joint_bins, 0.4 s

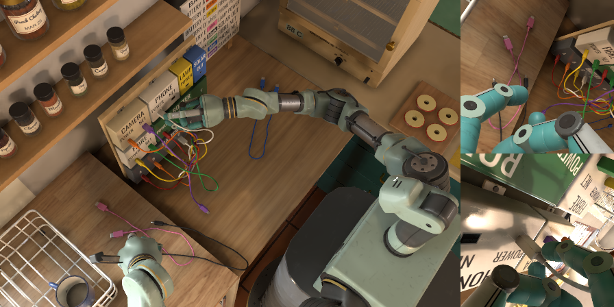R joints 60 26 -54 97 -145 31 99, 667 31 277, 66 75 -6, -75 66 -3, 21, tips 0 28 102, 12 7 147, -12 7 146. L joints 115 78 -92 121 -112 81 -1, 485 337 298, 58 -26 -77, 70 -32 64, 28, tips 0 -29 102, 16 -9 146, -16 -10 147. Torso joints 389. Base. Camera 148 435 1333, 27 -36 -89, -77 -64 2

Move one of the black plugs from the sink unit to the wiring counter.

138 145 122 143 135 144 122 37 128 127 127 128 128 128 128 128 128 128 128 128 128 128 128 128 51 128 128 128 128 128 128 128 128 128 128 128 128 128
